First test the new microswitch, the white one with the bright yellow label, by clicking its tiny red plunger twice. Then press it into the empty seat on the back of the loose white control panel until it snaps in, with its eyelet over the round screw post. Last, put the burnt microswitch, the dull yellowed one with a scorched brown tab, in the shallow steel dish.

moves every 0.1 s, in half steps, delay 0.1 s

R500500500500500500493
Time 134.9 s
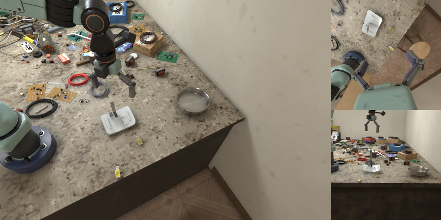C553 R471592337500600500596500472092e405526331

R499518491500496500500
R497546475500488500484
R495580457500480500500
R494608444500472500490
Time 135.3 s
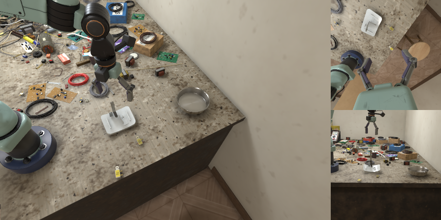C553 R471596336500600500597500475076e406526331

R493624435500468500500
R491632430500466500488
R489634427500464500500
R489634427500464500489
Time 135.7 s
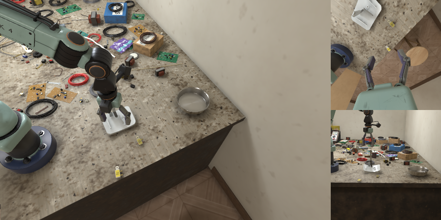C553 R470614326500600500600500491057e411528331

R491634428500464500500
R491634428498466499491
R492636433499466497500
R490638436499466497497
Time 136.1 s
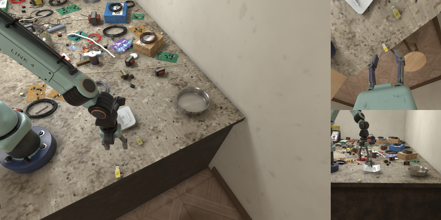C553 R469634316499600500600501509041e422534330

R492628448501468498500
R494610461500472500500
R496578477500480500500
R498546489
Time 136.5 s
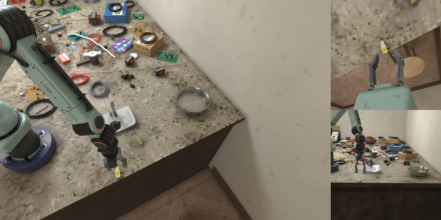C553 R468653308500600500597500525039e436544327

hold
hold
hold
hold
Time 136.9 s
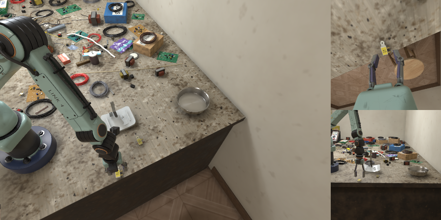C553 R467657307500600500596500529039e439548326

R500518500500502500500
R498534499e516522491
R498542499
R498540499
hold
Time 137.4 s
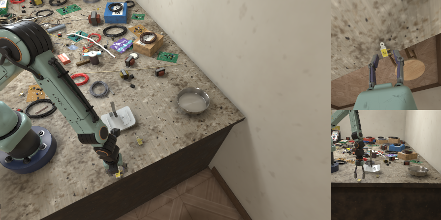C553 R467660307500600500596500528039e441551325

hold
R500506500
R500502500500500500480
hold
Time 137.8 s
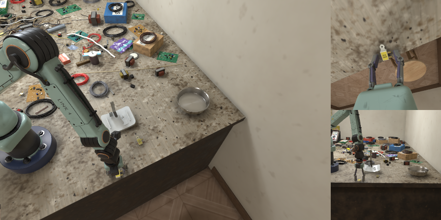C553 R467663307500600500596500528039e443553325

hold
hold
hold
hold
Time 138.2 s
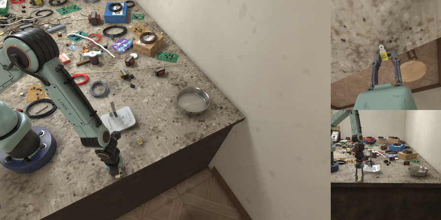C553 R467664307500600500596500528025e443553325

R500500500500500500493
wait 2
R500500500500500500510
R500500500500500500508
hold
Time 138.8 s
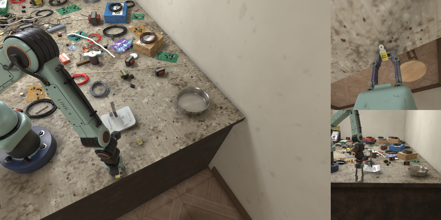C553 R467664307500600500596500528025e443553325

hold
hold
hold
R500500500500500500486
hold
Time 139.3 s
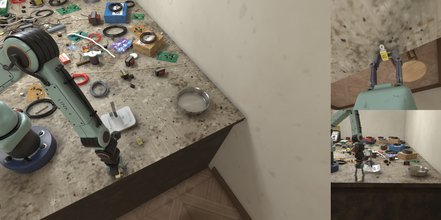C553 R467664307500600500596500528033e443553325

hold
hold
R500500500500500500493
hold
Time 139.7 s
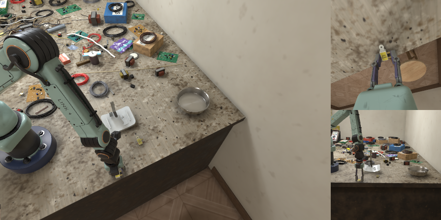C553 R467664307500600500596500528025e443553325

hold
R500500500500500500510
hold
hold
hold
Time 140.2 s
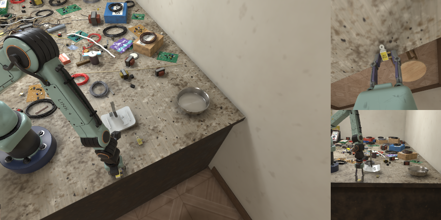C553 R467664307500600500596500528033e443553325

hold
hold
R500492500498502499509
R500476500497506501500
R499470502492514503503
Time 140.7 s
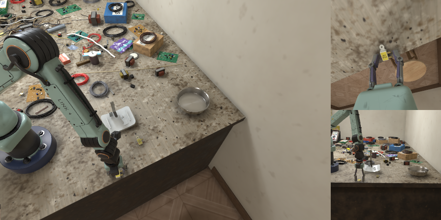C553 R467663307500600500596500528042e443553325

R499474504486526508500
R500484504481536510500
R500492504478544513500
R500498504478548513500
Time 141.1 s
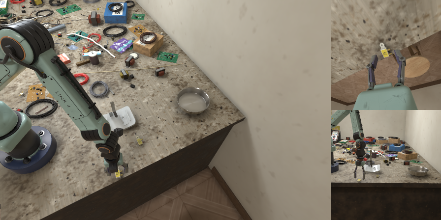C553 R467660307497600495598504518045e441550328

R499500504475548514500
R499500504475548514503
R499500504475548514500
R499500504475548514504
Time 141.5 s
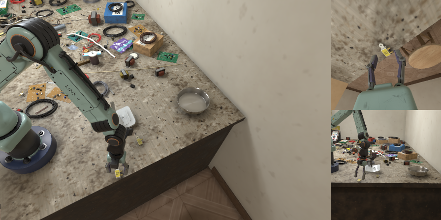C553 R467659308488598485599511493046e442552332

R501502503476550512500
R501502503476548512500
R501502503476548512500
R499500504475548514500
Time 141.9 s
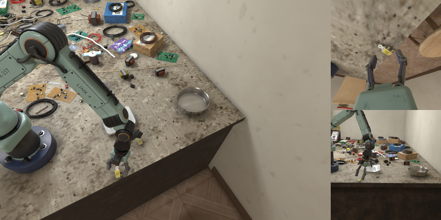C553 R467659308476594477593515466049e444555334

R499500502475548514500
R499500502475550514503
R499502502475550514500
R499502502475548514504
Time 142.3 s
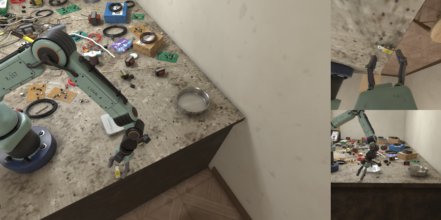C553 R467659309463589473580516443049e447560335

R499502502475548514500
R500502500476548512500
R499502502476548512500
R499502502476548512500
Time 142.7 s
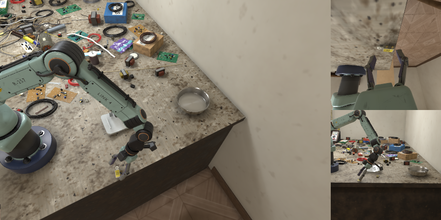C553 R467660309450583473562512423053e450566334

R500500500475548514500
R500502500478546513503
R500502500480540512500
R500502500484530509500
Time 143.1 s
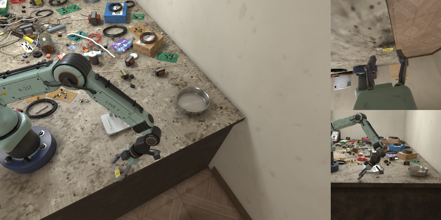C553 R467660309439576477541505409053e453573332

hold
R500500500495510502500
hold
hold
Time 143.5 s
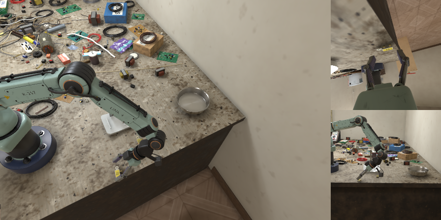C553 R467660309433572480528500404056e454576331

hold
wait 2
R500508500500498500497
R500518500
R502524501
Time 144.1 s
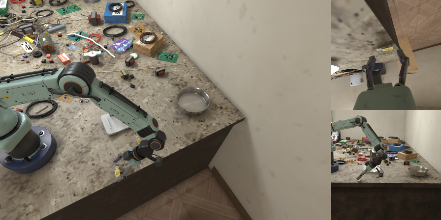C553 R467660309433572481527500404056e454576331

R502522501
R502516501
hold
R500504500
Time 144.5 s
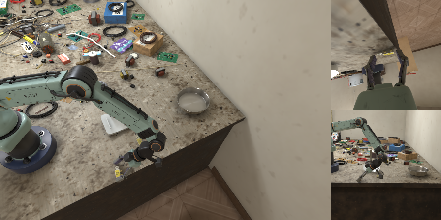C553 R467663309433572480528500404054e455579331

R500502500500500500460
R500500500500500500460
R500500500500500500460
R500500500500500500460
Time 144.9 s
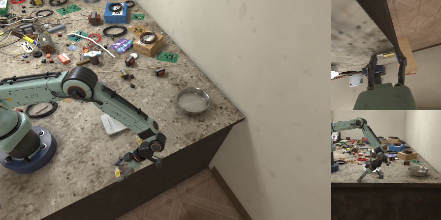C553 R467664309433572480528500404042e455579331

R500500500500500500490
R500500500500500500490
R500500500500500500490
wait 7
R502480505
R507460516
R516440541
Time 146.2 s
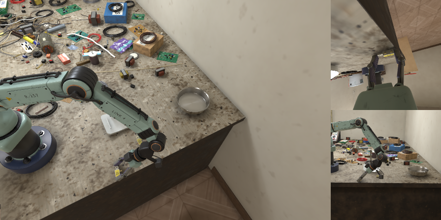C553 R467663309433572480528500404042e455579331

R526432566502498501500
R529442592506494502500
R526456611511490504500
R516474624514486508500
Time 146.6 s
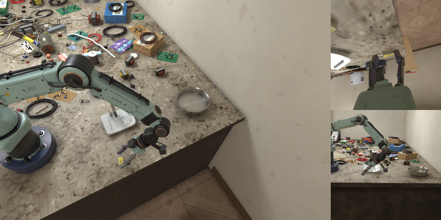C553 R471654319434572480530501404042e453574335

R507486631518484509500
R501496636520482510500
R500500635522480509500
R500500633522480509500
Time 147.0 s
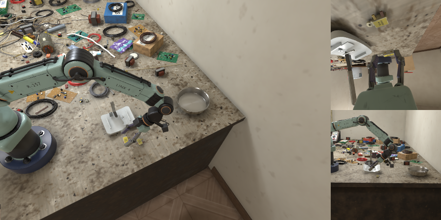C553 R472651338432571481537511408042e452575342

R500500629521480508500
R500500607517484506500
R498500583513488505500
R500500551509492504500
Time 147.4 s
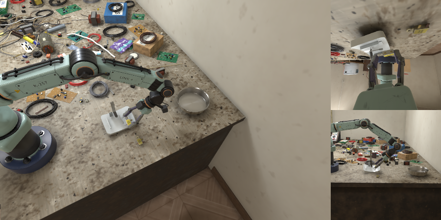C553 R472651356431570481546521414042e452581349

hold
hold
hold
hold
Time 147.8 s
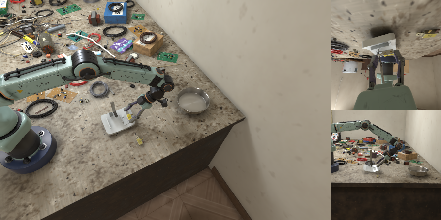C553 R472651361431570481547525415042e451583352

hold
R489504496503502493500
R479508494507504488500
R473512492512506481500
R475512493512506479500
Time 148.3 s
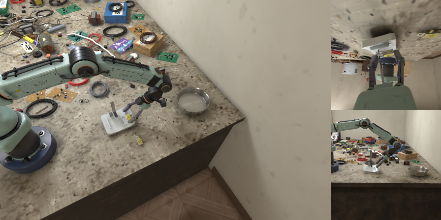C553 R471652361433572483547524415042e451580351

R481514495
R487516499
R493518502
R495518502500500500500
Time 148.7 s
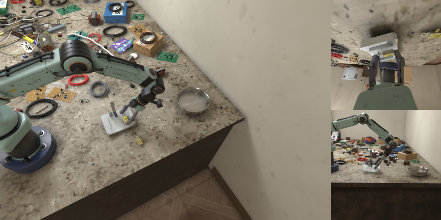C553 R468654360439578488548525416042e450573346

R497514501493496512500
R499512504487494523500
R499510502487492523500
R495510502
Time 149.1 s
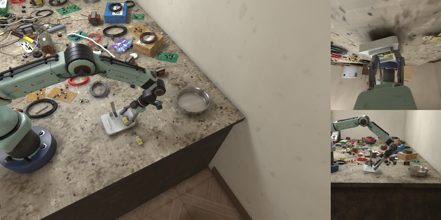C553 R467657360434574485547525415042e451576348

R496508500
R496508500497500503500
hold
hold
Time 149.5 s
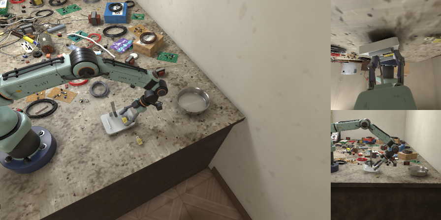C553 R467657360431570481548525416042e451581351

hold
hold
R498500499
R501494498
R501492498
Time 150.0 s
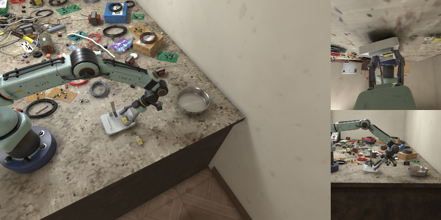C553 R467657360431569481547524415042e451582351

hold
hold
hold
hold
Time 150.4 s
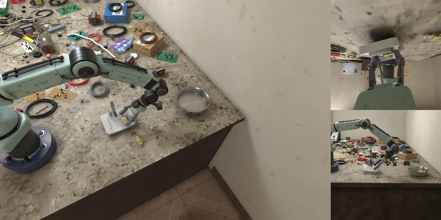C553 R467656360431570481547524415042e451581351

R500502500
R499506502500500500510
hold
hold
hold
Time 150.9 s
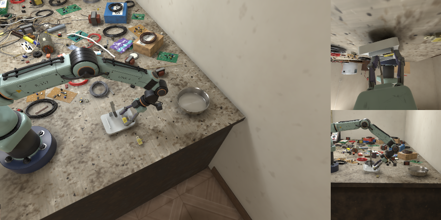C553 R467657360431570481547524415044e451581351

hold
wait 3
R510482495501500498500
R519464490502500494503
R531452480506502485500
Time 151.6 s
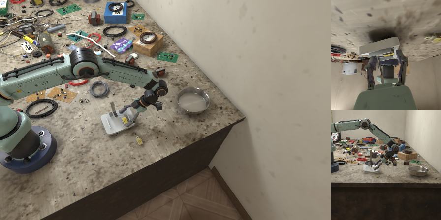C553 R467657360431570481547524415052e451581351

R537454471510504474500
R534470468514504465500
R527486470517506457500
R520500471516506453500
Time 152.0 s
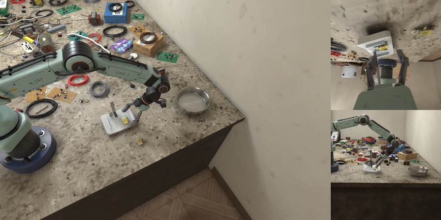C553 R472650357438577485549523416055e450573347

R515506472517506451500e481426426
R515510473517506451500
R515510473517506451500
R515510473517506451500
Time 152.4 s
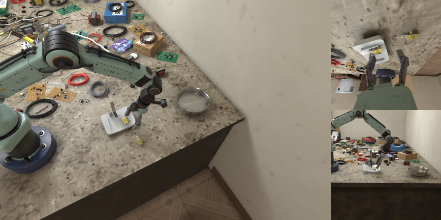C553 R475651353459591494551518416055e448562337

R515510473517506451500
R513512473517506451500
R512512475519506451500
R512512475519508451500
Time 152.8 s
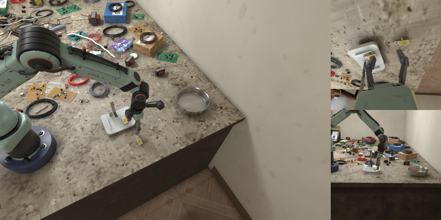C553 R477652349483598503552512416055e444554327

R512512475519508451500
R512514475517508451500
R513514473517506451500
R513516473517506451500
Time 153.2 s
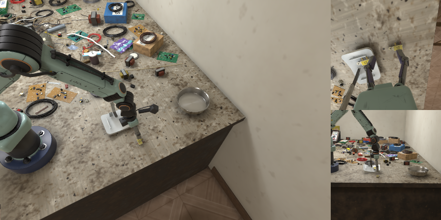C553 R479655345508599513551507414055e440550320

R515514473517506451500
R510512478516506459500
R509510482513506466500
hold
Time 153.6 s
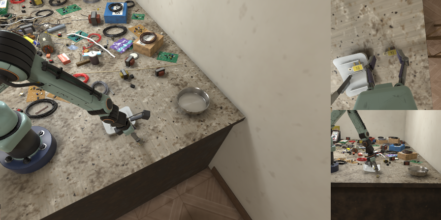C553 R481657341532592520550502413055e439550315

hold
hold
R501500498501500498500
hold
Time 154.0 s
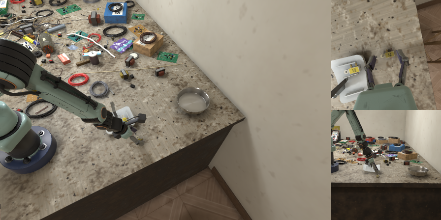C553 R481658340540589523549500413055e439551312

hold
R500514500
R500528500
R500538500
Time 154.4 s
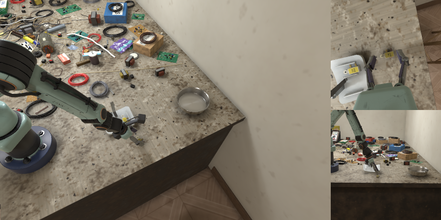C553 R481658340541588523549500413055e440551312

R500536500
R500524500
hold
hold
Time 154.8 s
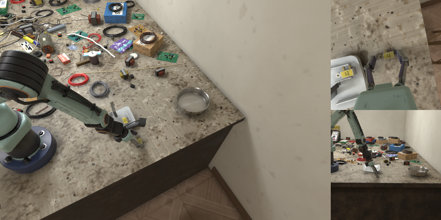C553 R481663340541588523549500413055e443555311

R499502502500500500460
R499500502500500500460
R500500500500500500460
R500500500500500500460
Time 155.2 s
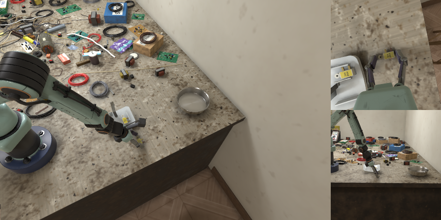C553 R481664340541588523549500413044e443556311

R500500500500500500490e500502494
R500500500500500500490
R500500500500500500490
hold
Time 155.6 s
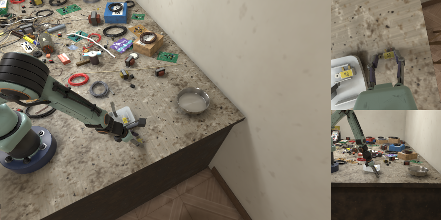C553 R481664340541588523549500413042e443556311

hold
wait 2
R506476507
R516452515
R536432533
